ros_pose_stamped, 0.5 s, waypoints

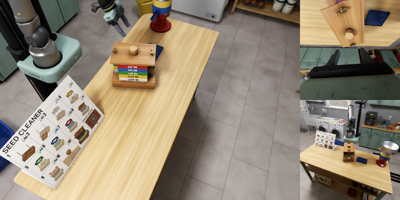R 479 164 352, 48 11 -87, -19 98 2, 66. Base. Camera 955 -620 1052, -23 53 -82, 91 41 1
pose: {position: {x: 0.4794, y: 0.1641, z: 0.3518}, orientation: {x: -0.090, y: 0.962, z: 0.033, w: 0.255}}
gripper: {position: 0.0656}
base: {forward: 0.0000, left: 0.0000, turn_left: 0.000}

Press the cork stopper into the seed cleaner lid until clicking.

finished: true
